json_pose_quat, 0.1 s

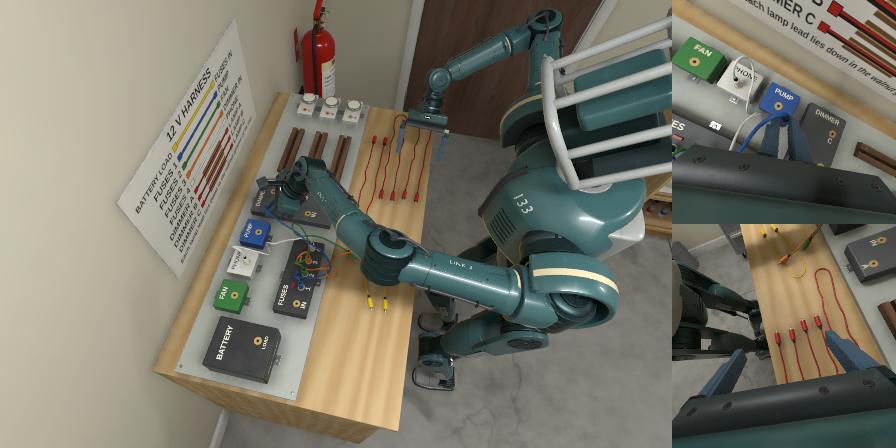R 305 -274 150, 4 62 -79, 100 -9 -2, 110. L 673 21 155, 55 8 -83, 26 -96 8, 13. Base. Camera 386 553 1019, 10 -52 -85, -98 -21 1
{"right": {"position": [0.305, -0.274, 0.150], "rotation": [0.228, -0.698, -0.637, -0.234], "gripper": 0.110}, "left": {"position": [0.673, 0.021, 0.155], "rotation": [0.001, -0.948, -0.135, -0.289], "gripper": 0.013}, "base": [0.000, 0.000, 0.000]}

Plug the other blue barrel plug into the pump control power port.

{"left": {"position": [0.702, 0.029, 0.133], "rotation": [0.029, -0.932, -0.087, -0.349], "gripper": 0.000}}
